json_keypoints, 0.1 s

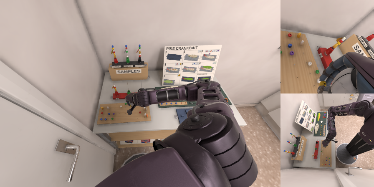R 402 -173 116, 0 0 -100, 100 10 0, 6, tips 13 29 104, 20 48 105, 5 48 105, -8 35 51, -18 33 47. Base. Head -34 54. Camera 111 -44 668, 49 -33 -81, -56 -83 0
{"arm": {"points": [401.7, -172.5, 235.9, 388.7, -173.9, 115.9, 415.1, -171.4, 115.9], "thumb": [13.0, 28.9, 104.4], "index": [20.0, 48.0, 105.1], "middle": [5.1, 47.9, 104.5], "ring": [-8.4, 34.7, 51.4], "little": [-17.6, 33.1, 46.8]}, "base": [0.0, 0.0, 0.000], "head": [-0.592, 0.942]}

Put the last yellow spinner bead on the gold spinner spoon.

{"arm": {"points": [449.5, -167.0, 266.9, 439.7, -168.2, 146.9, 459.6, -166.3, 147.0], "thumb": [13.7, 33.4, 103.2], "index": [20.0, 45.9, 104.6], "middle": [5.0, 46.8, 104.2], "ring": [-8.5, 34.9, 51.2], "little": [-17.2, 33.1, 46.7]}, "base": [0.1, 0.1, 0.000]}
